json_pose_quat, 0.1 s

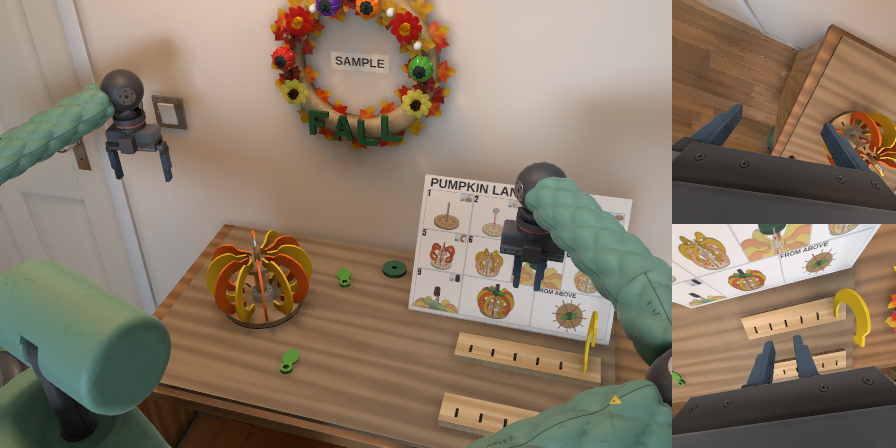R 805 -289 203, 0 0 -100, 29 -96 0, 26. L 639 574 265, 0 0 -100, 42 -91 0, 110. Camera -173 -580 1022, 66 49 -57, 57 -82 -5
{"right": {"position": [0.805, -0.289, 0.203], "rotation": [0.002, -0.989, -0.145, 0.000], "gripper": 0.026}, "left": {"position": [0.639, 0.574, 0.265], "rotation": [0.002, 0.976, 0.218, 0.001], "gripper": 0.110}}

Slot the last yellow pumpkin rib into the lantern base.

{"right": {"position": [0.815, -0.354, 0.200], "rotation": [0.001, -0.989, -0.145, -0.001]}}
